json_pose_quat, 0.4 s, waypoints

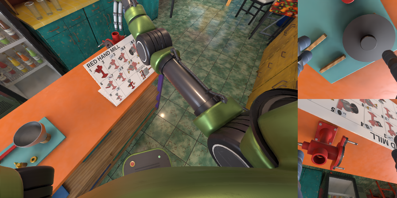R 779 -28 351, -9 9 -99, -93 35 11, 126, tips 0 -75 146, 12 74 147, -12 74 147. L -12 920 74, 9 2 -100, -100 5 -9, 104, tips 0 61 145, 12 -60 147, -12 -60 147. Base. Camera 98 -11 673, 49 -12 -86, -23 -97 0
{"right": {"position": [0.779, -0.028, 0.351], "rotation": [0.009, 0.567, -0.821, -0.063], "gripper": 0.126, "thumb": [0.000, -0.075, 0.146], "index": [0.012, 0.074, 0.147], "middle": [-0.012, 0.074, 0.147]}, "left": {"position": [-0.012, 0.920, 0.074], "rotation": [0.037, -0.690, 0.723, -0.024], "gripper": 0.104, "thumb": [0.000, 0.061, 0.145], "index": [0.012, -0.060, 0.147], "middle": [-0.012, -0.060, 0.147]}, "base": [0.000, 0.000, 0.000]}

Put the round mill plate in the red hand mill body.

{"left": {"position": [-0.044, 0.916, 0.062], "rotation": [0.005, -0.679, 0.735, -0.007], "thumb": [0.000, 0.062, 0.146]}}
